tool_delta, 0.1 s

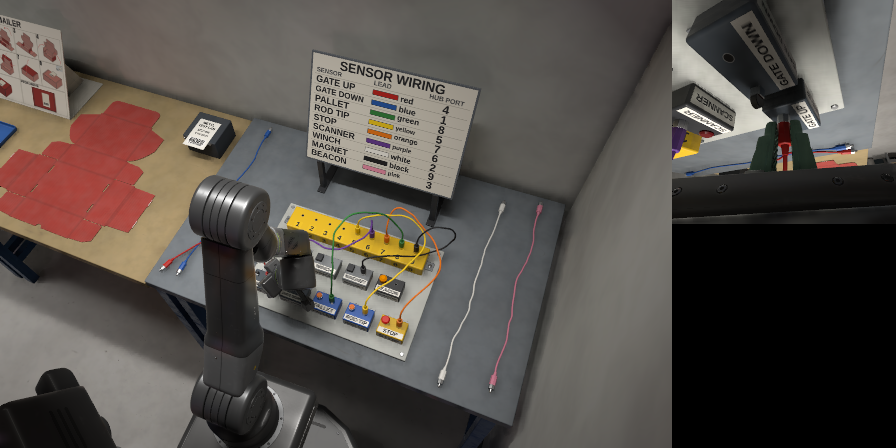R -249 1229 643, -43 80 41, -68 0 -73, 13. Base. Camera 2116, -5 84 54, 100 6 0

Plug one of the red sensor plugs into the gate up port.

R500500500500500500515
